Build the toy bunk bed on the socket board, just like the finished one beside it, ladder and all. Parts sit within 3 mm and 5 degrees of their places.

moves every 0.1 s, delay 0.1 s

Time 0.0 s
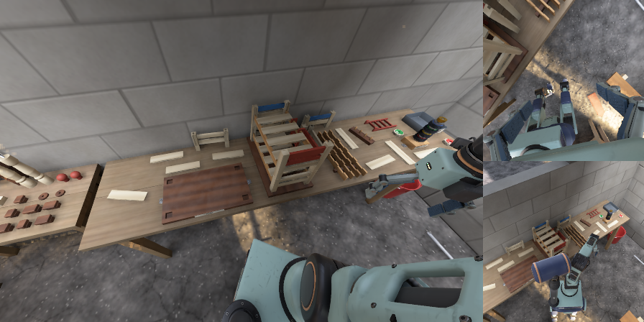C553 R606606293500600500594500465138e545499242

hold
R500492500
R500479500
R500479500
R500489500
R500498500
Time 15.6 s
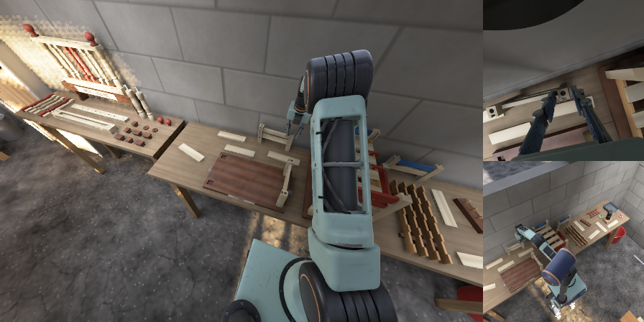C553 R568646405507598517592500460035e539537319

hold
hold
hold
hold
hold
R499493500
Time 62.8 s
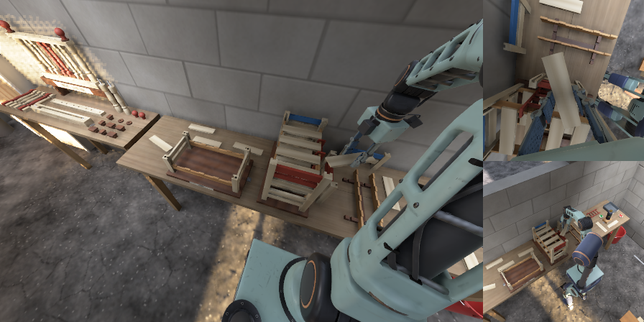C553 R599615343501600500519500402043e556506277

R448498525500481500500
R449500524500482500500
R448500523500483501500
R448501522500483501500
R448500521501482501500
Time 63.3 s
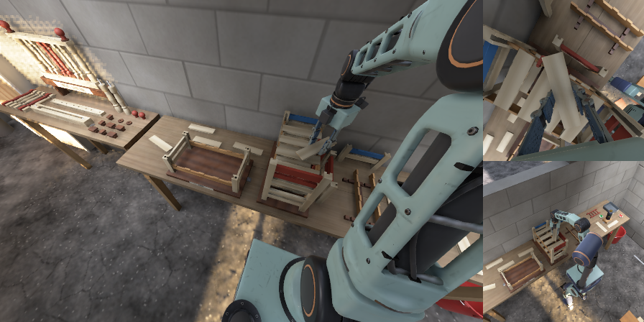C553 R571615356501600500551499414043e549506280

R447500519501482500500
R446500517500482500500
R445502517500482501500
R445503517500483501500
R446504516500484501500
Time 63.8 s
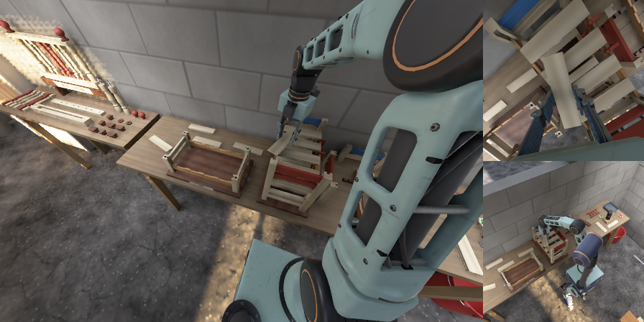C553 R542615366501600500576500436043e543508285

R446504515501486500500
R446506514501489500500
R446509513500492501500
R448516512500494501500
R449523510501495501500
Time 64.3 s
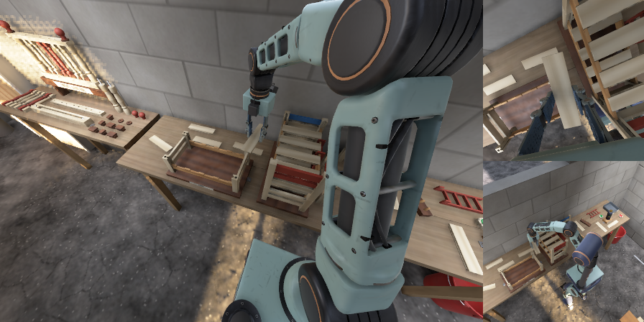C553 R513619374500600500588500453043e535514295

R449526507501496500500
R449525505501497500500
R450524504501497501500
R448525503500497501500
R448525501500497500500
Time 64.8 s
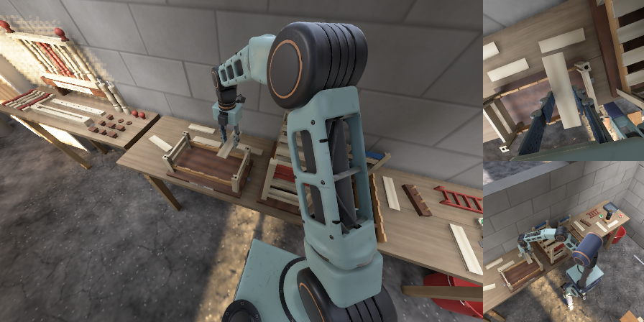C553 R485632378500600500592500460043e522524305

R448525499
R449524498501498501500
R451524498
R459525498
R470525498
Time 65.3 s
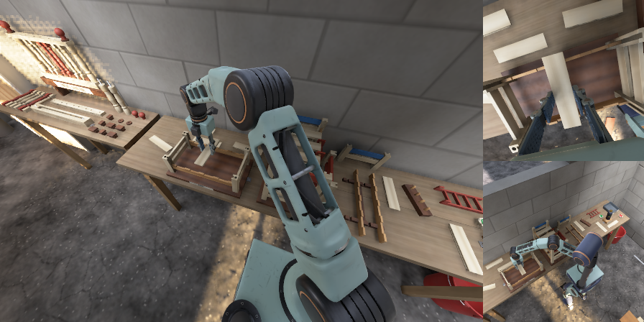C553 R458646377501600500593500463043e506539312

R485515499
hold
R500499500
hold
hold
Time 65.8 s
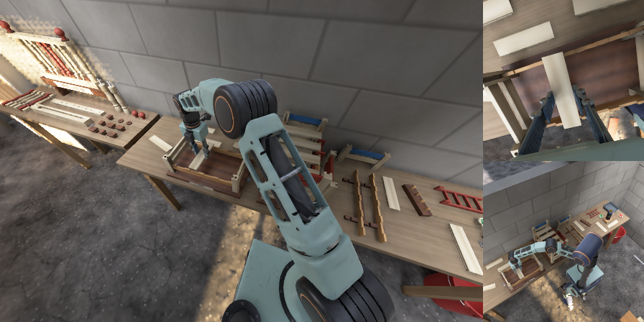C553 R452651377500600501593500463043e501545313

R500502499500498500500
R500505498500497500500
R500508498500497500500
R500508498500498500500
R500508499
R500507500
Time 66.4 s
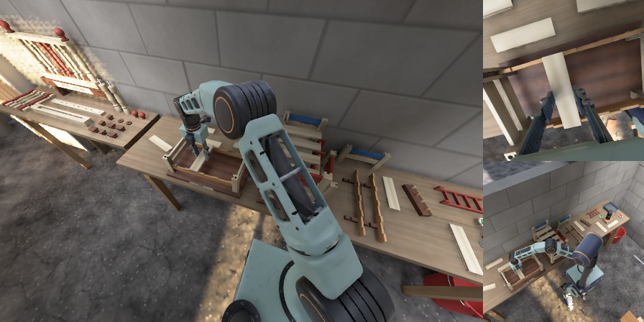C553 R452655376500600501594500467043e501546314

R500505500
hold
hold
hold
R500500500500499500510
